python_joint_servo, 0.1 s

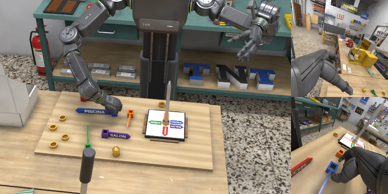R joints 56 43 -77 77 110 -71 -66, 458 -173 63, -28 -2 -96, -5 100 0, 26, tips 13 13 104, 13 66 105, 5 36 62, -8 34 55, -18 33 50. L joints 53 66 -15 103 89 -68 63, 545 301 496, 24 -80 -55, -96 -28 0, 81, tips 13 10 103, 18 -89 104, 3 -89 105, -11 -90 102, -24 -88 86. Torso joints 850. Base. Camera 1658 74 1154, -77 -6 -64, -11 99 3
right.servo_j([0.978, 0.755, -1.340, 1.344, 1.919, -1.241, -1.160])
right.gripper.move(0.026)
right.move_thumb(0.013, 0.013, 0.104)
right.move_index(0.013, 0.066, 0.105)
right.move_middle(0.005, 0.036, 0.062)
right.move_ring(-0.008, 0.034, 0.055)
right.move_little(-0.018, 0.033, 0.050)
left.servo_j([0.927, 1.144, -0.263, 1.801, 1.551, -1.191, 1.101])
left.gripper.move(0.081)
left.move_thumb(0.013, 0.010, 0.103)
left.move_index(0.018, -0.089, 0.104)
left.move_middle(0.003, -0.089, 0.105)
left.move_ring(-0.011, -0.090, 0.102)
left.move_little(-0.024, -0.088, 0.086)
torso.move(0.850)
base.move(0.000, 0.000, 0.000)

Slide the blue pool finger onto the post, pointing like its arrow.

right.servo_j([0.950, 0.728, -1.343, 1.298, 1.910, -1.224, -1.194])
right.gripper.move(0.020)
right.move_thumb(0.013, 0.017, 0.104)
right.move_index(0.013, 0.061, 0.105)
right.move_ring(-0.009, 0.034, 0.055)
